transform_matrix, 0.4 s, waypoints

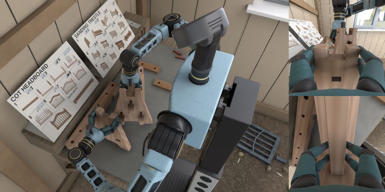R 381 -105 213, 0 1 -100, -90 -44 -1, 29, tips 19 -22 130, 19 24 131, -19 23 131, -19 -22 130. L 398 106 251, -3 -100 -1, -100 3 0, 93, tips 18 54 131, 19 -56 132, -19 -62 131, -19 61 132. Base. Camera -14 578 1201, 26 -55 -80, -91 -42 0
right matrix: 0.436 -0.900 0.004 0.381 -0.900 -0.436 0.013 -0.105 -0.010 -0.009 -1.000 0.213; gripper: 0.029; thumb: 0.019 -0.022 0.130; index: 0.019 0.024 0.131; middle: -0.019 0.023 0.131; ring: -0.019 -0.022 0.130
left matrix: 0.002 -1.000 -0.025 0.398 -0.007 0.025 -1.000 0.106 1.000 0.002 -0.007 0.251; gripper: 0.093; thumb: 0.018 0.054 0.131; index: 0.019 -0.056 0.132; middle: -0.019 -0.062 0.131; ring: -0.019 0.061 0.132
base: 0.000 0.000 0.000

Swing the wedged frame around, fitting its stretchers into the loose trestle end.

right matrix: 0.824 -0.567 -0.008 0.339 -0.567 -0.824 0.008 -0.125 -0.011 -0.002 -1.000 0.222; gripper: 0.014; thumb: 0.019 0.009 0.115; index: 0.019 -0.021 0.102; middle: -0.019 -0.021 0.102; ring: -0.019 0.021 0.103
left matrix: 0.003 -1.000 -0.029 0.397 0.002 0.029 -1.000 0.105 1.000 0.003 0.002 0.251; gripper: 0.079; thumb: 0.018 0.017 0.129; index: 0.019 0.002 0.123; middle: -0.019 -0.009 0.131; ring: -0.019 0.007 0.130
